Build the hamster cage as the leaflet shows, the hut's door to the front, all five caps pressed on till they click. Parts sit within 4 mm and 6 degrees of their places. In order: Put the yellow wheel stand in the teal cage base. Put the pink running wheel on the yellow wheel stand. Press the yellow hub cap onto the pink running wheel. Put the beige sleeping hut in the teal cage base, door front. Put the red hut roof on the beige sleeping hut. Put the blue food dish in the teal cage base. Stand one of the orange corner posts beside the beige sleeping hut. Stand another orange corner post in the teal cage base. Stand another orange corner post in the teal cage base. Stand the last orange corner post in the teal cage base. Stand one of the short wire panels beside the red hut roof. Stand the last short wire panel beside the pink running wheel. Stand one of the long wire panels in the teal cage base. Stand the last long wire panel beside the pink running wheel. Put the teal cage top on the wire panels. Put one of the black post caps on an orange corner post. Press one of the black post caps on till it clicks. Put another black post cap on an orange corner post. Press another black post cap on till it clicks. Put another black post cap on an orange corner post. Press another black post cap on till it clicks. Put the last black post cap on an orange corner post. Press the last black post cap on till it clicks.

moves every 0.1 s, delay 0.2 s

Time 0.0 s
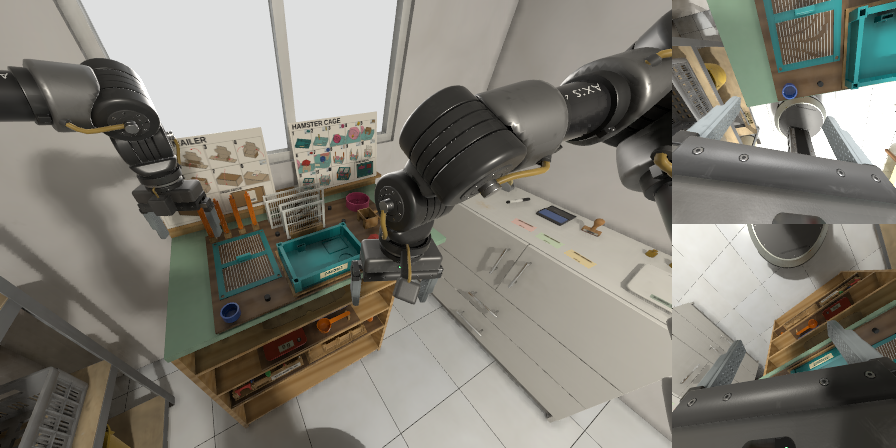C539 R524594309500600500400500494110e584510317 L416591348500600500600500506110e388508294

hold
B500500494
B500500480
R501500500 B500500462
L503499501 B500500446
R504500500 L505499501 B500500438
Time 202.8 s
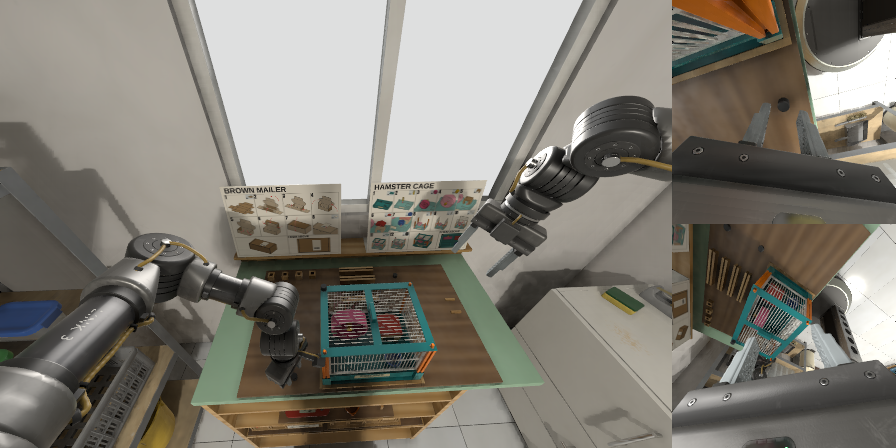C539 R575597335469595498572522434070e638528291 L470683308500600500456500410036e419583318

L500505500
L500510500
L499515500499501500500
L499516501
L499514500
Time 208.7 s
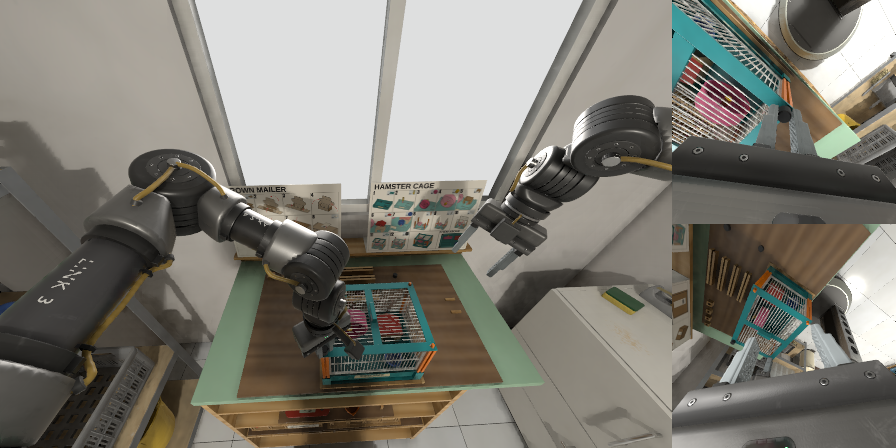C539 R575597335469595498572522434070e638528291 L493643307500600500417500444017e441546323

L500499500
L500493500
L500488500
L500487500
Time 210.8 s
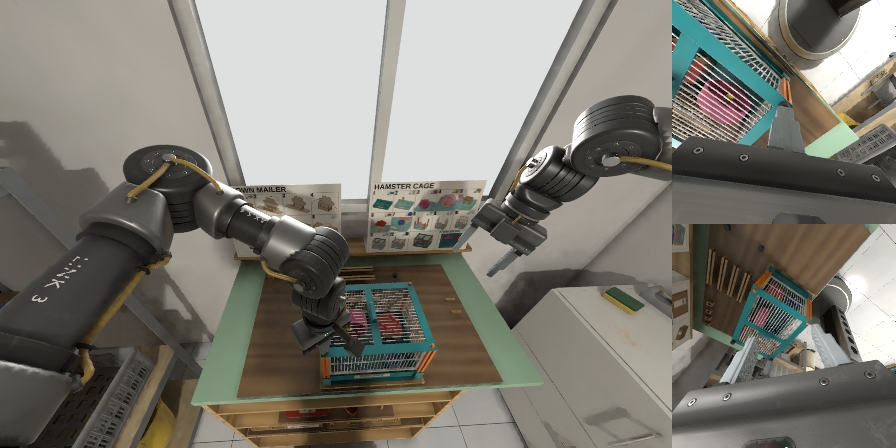C539 R575597335469595498572522434070e638528291 L493641307500600500417500444000e441545323

hold
hold
hold
R499509506499501500466 L499502500
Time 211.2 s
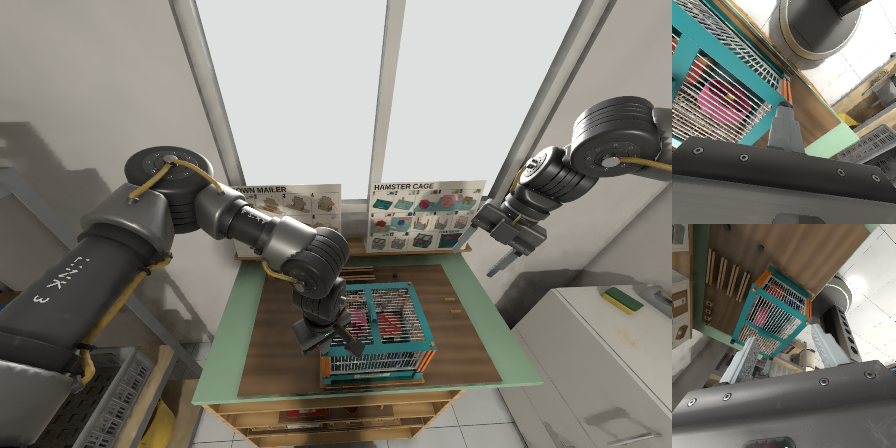C539 R575597335469595498572522434070e638528292 L494641307500600500417500444000e441545323

R498519509499502499500 L498492501
R496535516498503498500 L493479503500497499500e487479498
R495548520497504497500 L484468504500494498540
R493558523497504497500 L469471506500489496540
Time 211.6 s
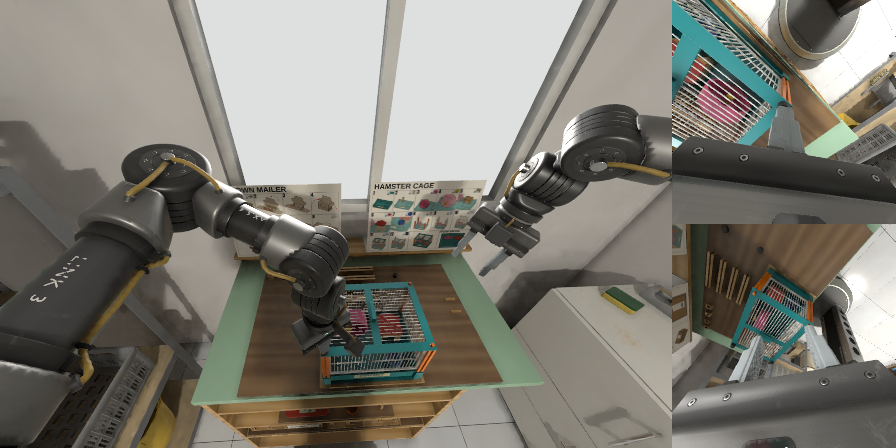C539 R574601337470595498571521433047e637529292 L493639307500600500417500444000e441544322

R492561524497505497500 L456479509499484495540
R492561526497505497500e476528531 L446485513499480494540
R492562527497505496500e472527531 L443485514498479494538
R493562526497505496500e470530530 L442485514498478494500
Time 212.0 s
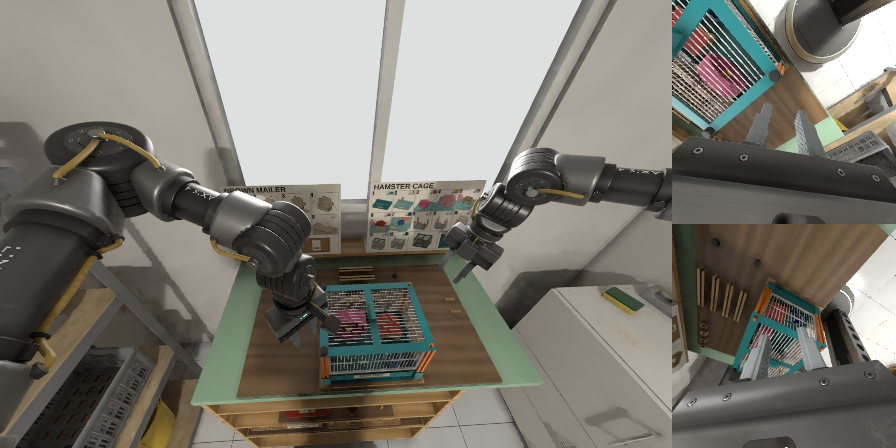C539 R571623346473596495568515428036e630538303 L481629310506600500427504431039e425536321

R494563525498505496500e469535528 L442485513498478494500
R494562525498505497500e465536526 L442485512498478494500
R494562525498505497500e462538525 L443485512497479493500
R493562526498505497500e458543522 L443485513496479493500
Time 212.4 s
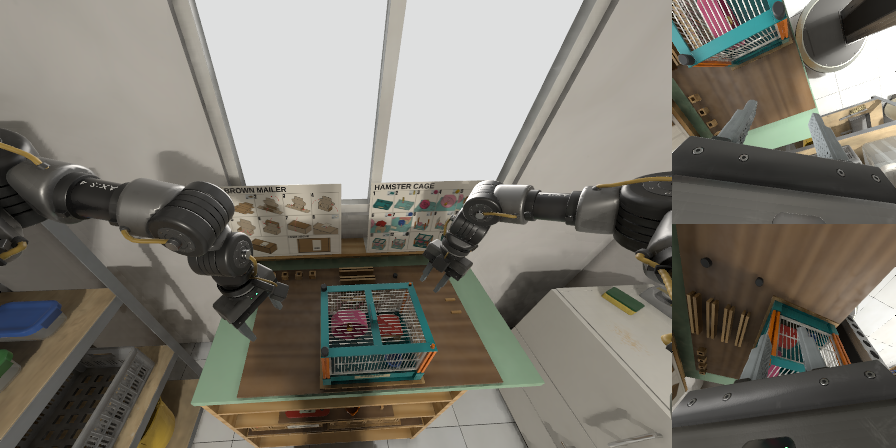C539 R569647356477597492563508423036e619550315 L459623315514599501451508413070e395535311

R493560525498506496500e455544518 L443485513495479493500
R493555523498505496500 L442485513495479494500
R495546519499504497500 L444485513495479494500
R497534514500503498500 L450486512496481495500
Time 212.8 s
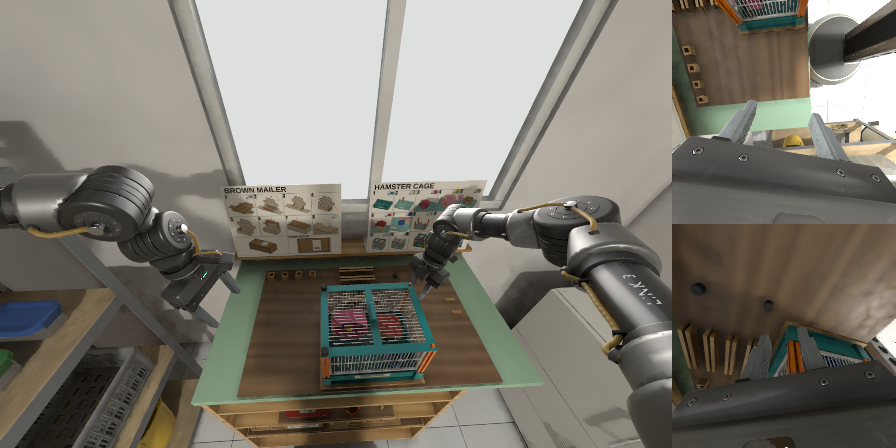C539 R566670365481597489558502419036e603565323 L437617319523597501478506403070e370536293

R499522509500502499500 L457488509496484495500
R499510505 L470491506497489497500e487500480
R500504502 L481494504498493498500
L492497503
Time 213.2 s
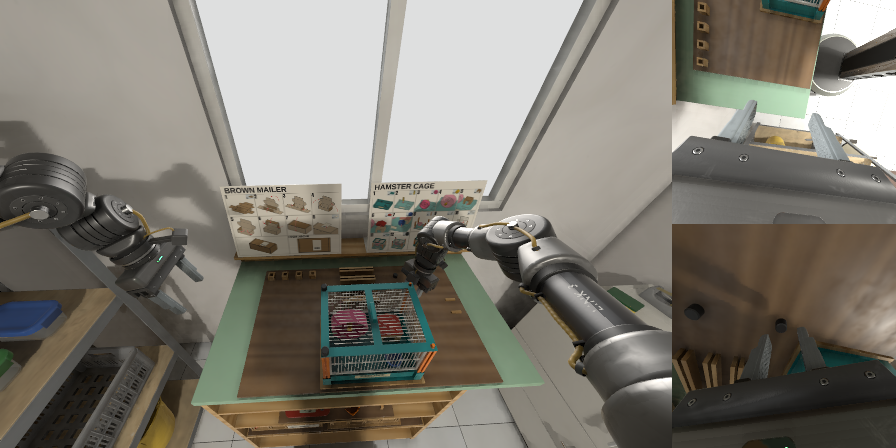C539 R565682370483598488555500417036e589578326 L418612324530595502502501400070e357538278

hold
hold
hold
hold
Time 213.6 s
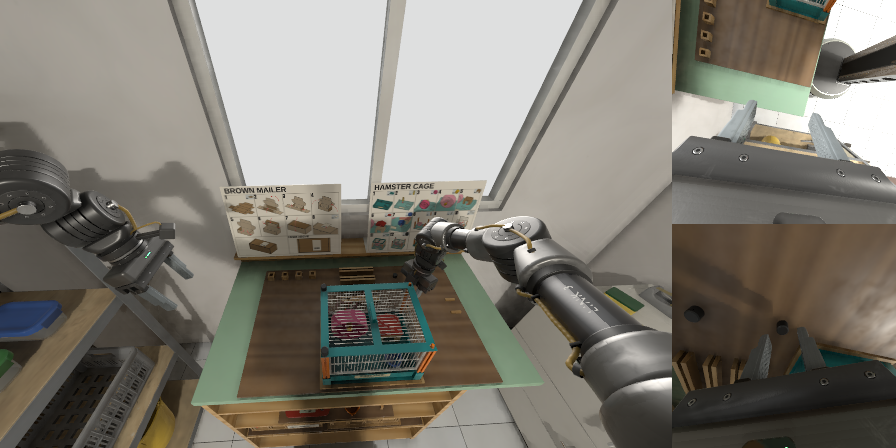C539 R565683370483598488555500417036e587579326 L414611324531595502506500400070e355538275

R499504500
R498510500
R498515500
R497516500
R498514499
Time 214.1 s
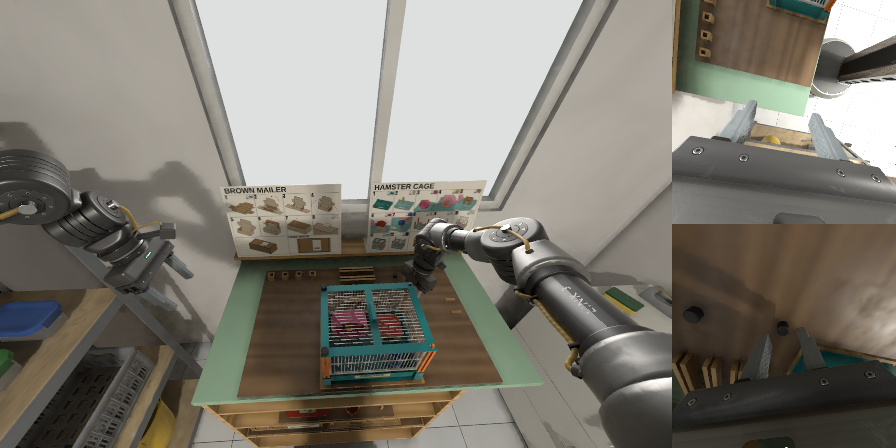C539 R565685370483598488555500417036e586580326 L414611325531595502506500400070e355538275

R498510499
L500500499
hold
hold
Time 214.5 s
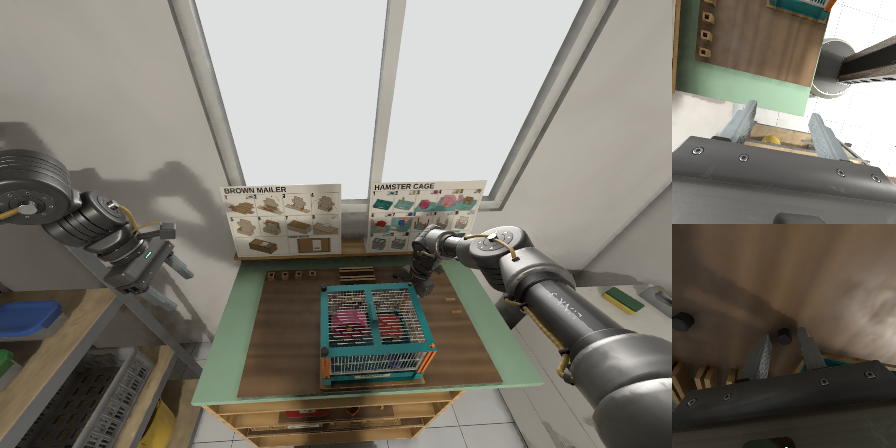C539 R564690370483598488555500417036e583585326 L414612324531595502506500400070e355538275

R500500500500500500464
R500500500
hold
hold
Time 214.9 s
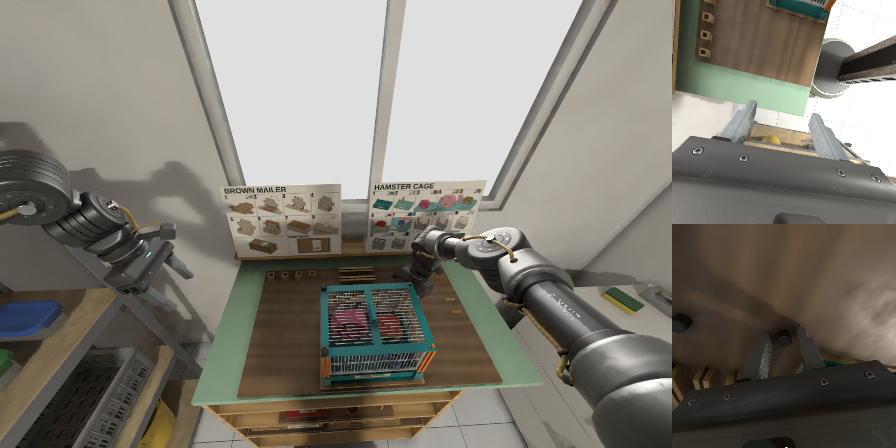C539 R564690370483598488555500417028e582585326 L414612324531595502506500400070e355538275

hold
hold
L500500500
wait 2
R500491500
R500480500500499499500
R500463500501495499500
R500451499500491499500
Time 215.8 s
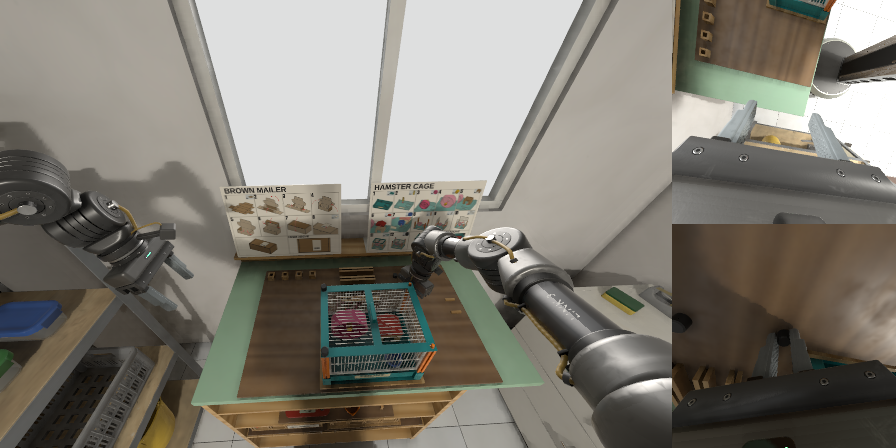C539 R564690370483598488555500417017e583585326 L414612324531595502506500400070e355538275

R501440499500487500500
R501437498500484500500
R500437495500483499500
R499439491500482499500
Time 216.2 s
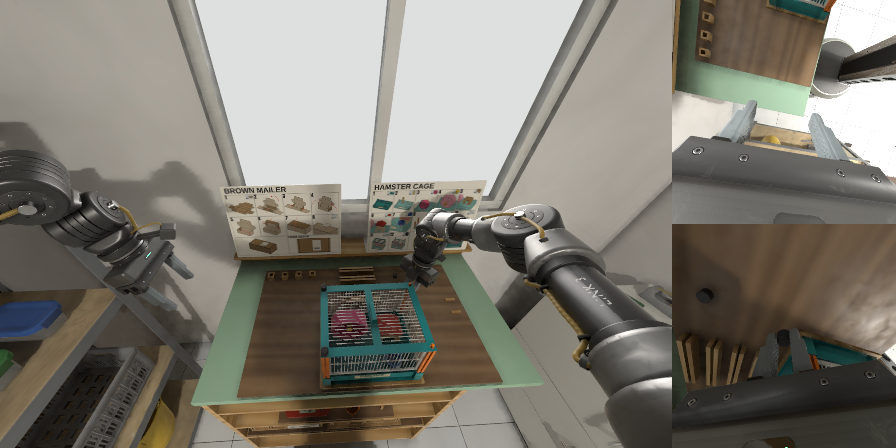C539 R564673370485598488563500423017e590570327 L414612324531595502506500400070e355538275

R498442482500480499500
R498447472500479500500
R496456461499478500500
R495465452499478500500
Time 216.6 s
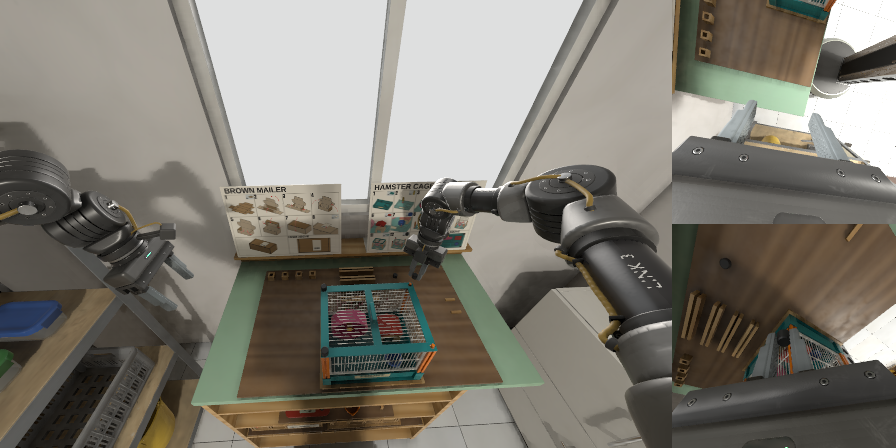C539 R564649367489598486580500440017e596552326 L414612324531595502506500400070e355538275

R494477444498479500500
R494486440498480500500
R493494437498482500500
R493498437498483500500
